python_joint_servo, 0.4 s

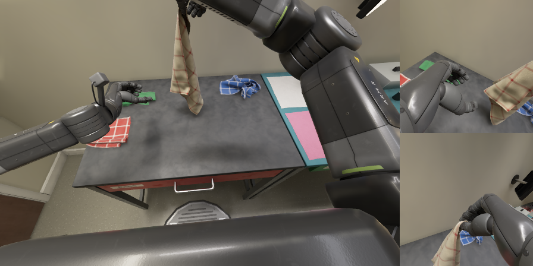R joints 99 8 -69 89 29 -113 105, 572 -11 1263, 55 10 -83, 65 -67 36, 0, tips 15 41 125, 22 52 126, 4 47 125, -12 47 122, -28 49 109. L joints 59 62 -71 132 11 -60 140, 487 156 1051, 52 -68 -52, -81 -59 -3, 52, tips 15 -13 125, 21 -80 125, 4 -80 126, -13 -81 121, -28 -83 109. Torso joints 334. Base. Head -5 56. Camera 70 -4 1413, 54 -5 -84, -9 -100 0
right.servo_j([1.720, 0.135, -1.204, 1.546, 0.498, -1.965, 1.826])
right.gripper.move(0.000)
right.move_thumb(0.015, 0.041, 0.125)
right.move_index(0.022, 0.052, 0.126)
right.move_middle(0.004, 0.047, 0.125)
right.move_ring(-0.012, 0.047, 0.122)
right.move_little(-0.028, 0.049, 0.109)
left.servo_j([1.027, 1.082, -1.240, 2.309, 0.200, -1.049, 2.452])
left.gripper.move(0.052)
left.move_thumb(0.015, -0.013, 0.125)
left.move_index(0.021, -0.080, 0.125)
left.move_middle(0.004, -0.080, 0.126)
left.move_ring(-0.013, -0.081, 0.121)
left.move_little(-0.028, -0.083, 0.109)
torso.move(0.334)
base.move(0.000, 0.000, 0.000)
head.move(-0.087, 0.976)

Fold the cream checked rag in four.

right.servo_j([1.826, 0.053, -1.345, 1.354, 0.590, -2.019, 2.047])
right.move_thumb(0.017, 0.058, 0.119)
right.move_index(0.020, 0.042, 0.122)
right.move_middle(0.005, 0.042, 0.123)
left.servo_j([1.004, 0.955, -1.246, 2.347, 0.104, -1.319, 2.542])
left.move_index(0.021, -0.080, 0.126)
torso.move(0.332)
head.move(-0.085, 0.976)
